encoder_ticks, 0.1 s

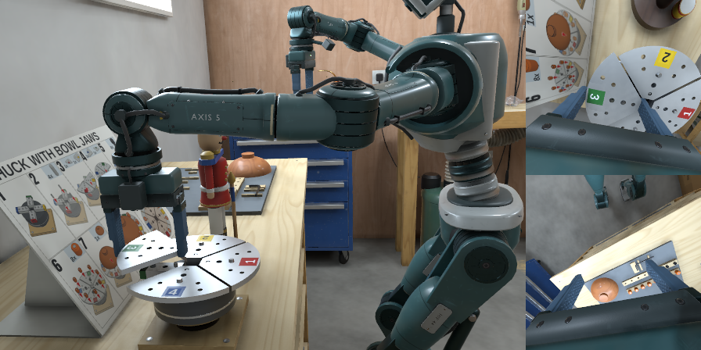R joints 116 33 -90 103 -66 98 -108, 402 -108 283, 0 0 -100, 0 100 0, 110. L joints 81 74 -74 57 84 -95 87, 429 632 127, 0 -1 -100, -97 -25 1, 88. Torso joints 407. Base. Camera 22 1150 403, 37 -89 -26, -93 -37 -6
3366,2429,1022,3225,1302,3168,819,110,2968,2894,1210,2695,3007,963,3034,88,407,0,0,2048

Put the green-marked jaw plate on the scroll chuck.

3366,2429,1022,3226,1302,3168,819,110,2964,2901,1211,2699,3009,966,3031,78,407,0,0,2048
